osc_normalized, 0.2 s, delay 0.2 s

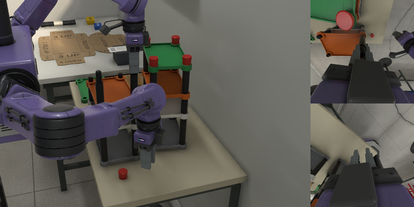R 401 -300 151, 0 0 -100, -64 -77 0, 22. L 423 -86 357, 0 0 -100, -19 -98 0, 17. Base. Camera 137 -1114 821, 29 83 -49, 95 -32 1

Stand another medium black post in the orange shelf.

[0.000, 0.000, 0.000, 0.000, 0.000, 0.000, 0.54, 0.000, -0.005, -0.005, 0.000, 0.000, 0.000, 1.00, 0.000, 0.000, 0.000]
